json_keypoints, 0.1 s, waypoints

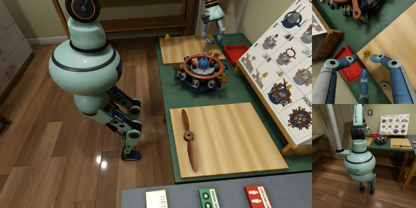R 543 37 893, 19 -41 -89, -26 86 -44, 38, tips 0 -27 147, 23 13 147, -23 13 146. Base. Camera 204 -758 1342, 2 67 -74, 100 -8 -4
{"arm": {"points": [520.9, 86.2, 1000.2, 550.6, 12.8, 905.6, 535.8, 62.2, 880.1], "thumb": [0.0, -26.8, 146.8], "index": [23.1, 13.5, 146.6], "middle": [-23.1, 13.5, 146.4]}, "base": [0.0, 0.0, 0.000]}

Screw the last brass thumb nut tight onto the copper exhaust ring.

{"arm": {"points": [537.0, 52.8, 1009.9, 553.7, 1.8, 898.7, 539.7, 56.8, 886.6], "thumb": [0.0, -27.1, 147.0], "index": [23.4, 13.6, 146.7], "middle": [-23.3, 13.7, 146.5]}, "base": [-0.5, 0.0, 0.000]}
